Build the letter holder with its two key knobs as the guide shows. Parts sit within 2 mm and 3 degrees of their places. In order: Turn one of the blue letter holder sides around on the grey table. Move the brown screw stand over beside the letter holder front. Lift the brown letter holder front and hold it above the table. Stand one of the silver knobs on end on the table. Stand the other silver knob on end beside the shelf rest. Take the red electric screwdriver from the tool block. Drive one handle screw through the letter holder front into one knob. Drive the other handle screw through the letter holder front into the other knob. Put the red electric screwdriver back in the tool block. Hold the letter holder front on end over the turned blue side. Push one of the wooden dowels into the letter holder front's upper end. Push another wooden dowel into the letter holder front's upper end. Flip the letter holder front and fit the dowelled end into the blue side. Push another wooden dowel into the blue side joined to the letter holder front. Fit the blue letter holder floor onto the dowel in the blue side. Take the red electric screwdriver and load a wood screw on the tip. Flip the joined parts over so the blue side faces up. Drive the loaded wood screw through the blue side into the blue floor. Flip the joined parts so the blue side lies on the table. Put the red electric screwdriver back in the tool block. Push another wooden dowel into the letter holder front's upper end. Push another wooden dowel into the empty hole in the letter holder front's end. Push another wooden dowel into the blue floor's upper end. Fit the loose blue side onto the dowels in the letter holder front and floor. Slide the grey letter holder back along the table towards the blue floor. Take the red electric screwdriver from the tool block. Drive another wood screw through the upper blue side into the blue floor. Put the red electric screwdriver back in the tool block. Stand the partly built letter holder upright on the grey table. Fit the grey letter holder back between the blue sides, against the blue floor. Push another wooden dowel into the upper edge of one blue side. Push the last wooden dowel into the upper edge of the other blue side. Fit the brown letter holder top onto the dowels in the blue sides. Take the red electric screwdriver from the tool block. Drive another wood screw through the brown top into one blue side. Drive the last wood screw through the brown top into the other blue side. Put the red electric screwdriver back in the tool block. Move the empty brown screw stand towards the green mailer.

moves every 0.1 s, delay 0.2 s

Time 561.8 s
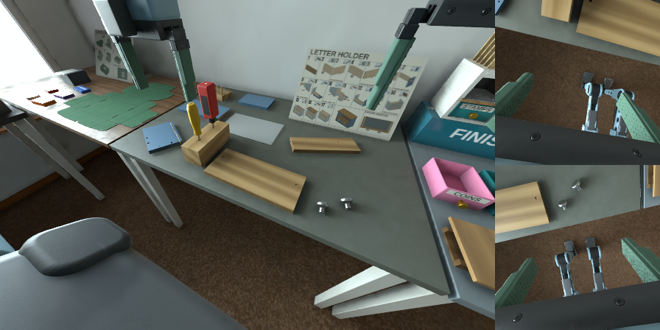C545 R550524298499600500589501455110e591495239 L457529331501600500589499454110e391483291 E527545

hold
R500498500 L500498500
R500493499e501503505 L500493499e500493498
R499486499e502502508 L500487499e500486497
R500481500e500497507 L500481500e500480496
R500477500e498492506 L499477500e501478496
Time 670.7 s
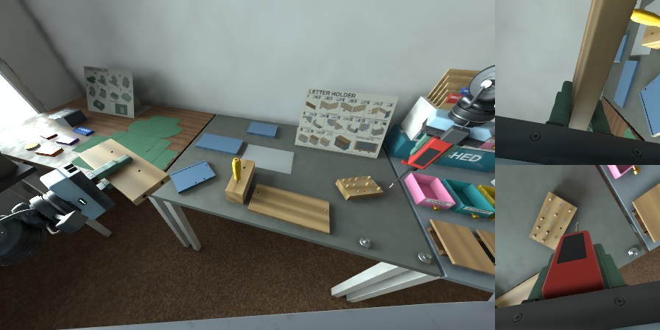C545 R627582344505600508577501436042e630549266 L425567326552499585501600500016e350558218 E497545

B492462500
B492461499
B491460499
B491460500
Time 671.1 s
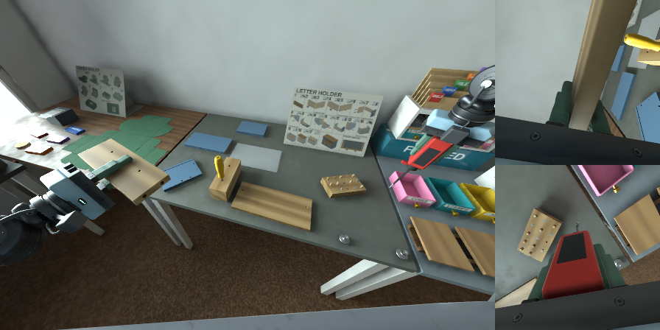C545 R627582344505600508577501436042e630549266 L425567326552499585501600500016e350558218 E497545

B491460500
B491460500
B491461500
B491461500
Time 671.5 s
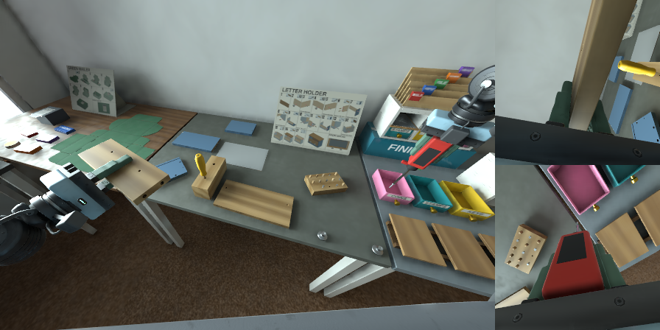C545 R627582344505600508577501436042e632549266 L425567326552499585501600500016e352558218 E497545

B492461499
B492462499
B492463500
B492465500
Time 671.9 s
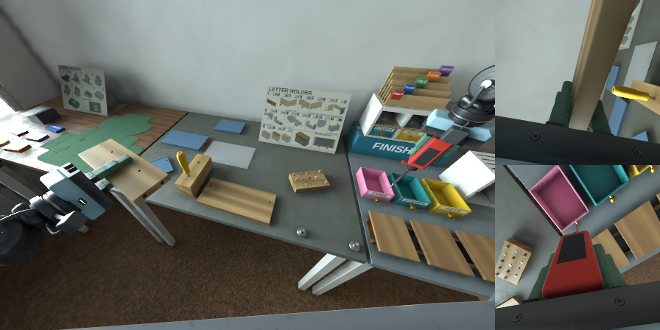C545 R627582344505600508577501436042e632549266 L425567326552499585501600500016e352558218 E497545

B492466500
B493467500
B493469500
B494471500
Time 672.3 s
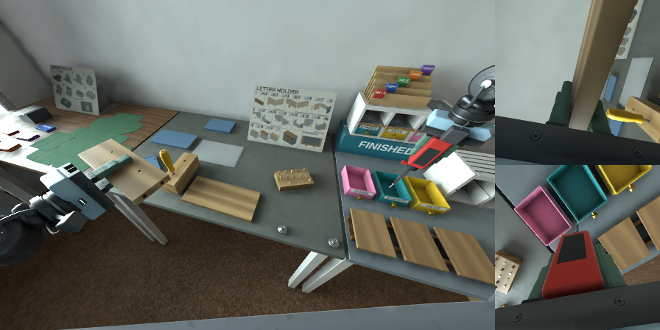C545 R627582344505600508577501436042e630549266 L425567326552499585501600500016e350558218 E497545

B494472500
B494474500
B495477499
B495479499
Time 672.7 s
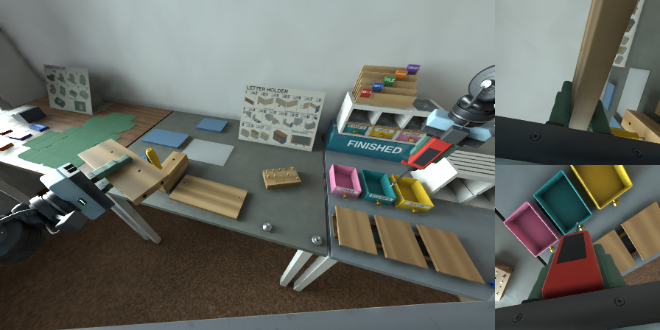C545 R627582344505600508577501436042e630549266 L425567326552499585501600500016e350558218 E497545

B496481500
B497484500
B497487500
B497489500
